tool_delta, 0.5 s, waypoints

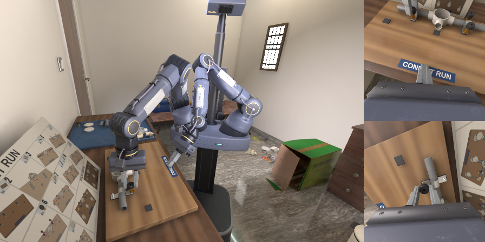R -162 418 452, 0 100 0, -98 0 -18, 25. L -34 442 609, -56 73 -39, -58 -1 82, 0. Base. Camera 478, 1 36 93, 100 -4 0

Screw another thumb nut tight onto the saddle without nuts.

R500500500500500509515 L483498507501494500501 B500500500
